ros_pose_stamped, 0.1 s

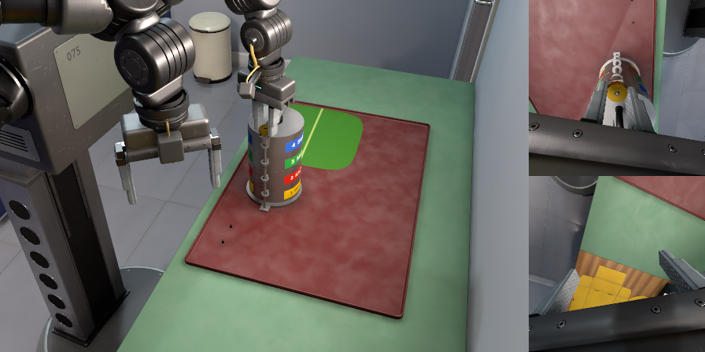R 441 -241 361, 0 0 -100, 76 65 0, 110. L 434 111 241, 0 0 -100, -97 25 0, 25. Base. Camera 788 -718 867, -30 70 -64, 92 40 1
right_pose: {position: {x: 0.4405, y: -0.2405, z: 0.3613}, orientation: {x: 0.420, y: 0.908, z: 0.000, w: 0.002}}
right_gripper: {position: 0.1100}
left_pose: {position: {x: 0.4343, y: 0.1113, z: 0.2411}, orientation: {x: -0.613, y: 0.790, z: 0.002, w: 0.001}}
left_gripper: {position: 0.0254}
base: {forward: 0.0000, left: 0.0000, turn_left: 0.000}

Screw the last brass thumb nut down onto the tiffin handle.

left_pose: {position: {x: 0.4332, y: 0.1118, z: 0.2410}, orientation: {x: -0.560, y: 0.828, z: 0.003, w: -0.003}}
left_gripper: {position: 0.0166}
